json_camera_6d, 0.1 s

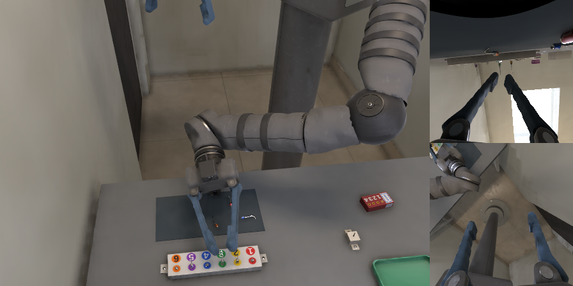R -75 -277 769, 1 73 68, -90 -30 33, 124. L 13 180 651, 13 82 -56, 96 -24 -13, 16. Camera 639, 0 -73 -69
{"right": {"position": [-0.075, -0.277, 0.769], "rotation": [-0.442, 0.616, -0.652, -0.897, -0.299, 0.326], "gripper": 0.124}, "left": {"position": [0.013, 0.180, 0.651], "rotation": [0.235, 0.525, 0.818, 0.964, -0.236, -0.126], "gripper": 0.016}}

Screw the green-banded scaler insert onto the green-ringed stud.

{"right": {"position": [-0.075, -0.277, 0.769], "rotation": [-0.442, 0.617, -0.652, -0.897, -0.299, 0.325], "gripper": 0.124}, "left": {"position": [0.013, 0.168, 0.639], "rotation": [0.135, 0.218, 0.967, 0.979, -0.180, -0.096], "gripper": 0.024}}
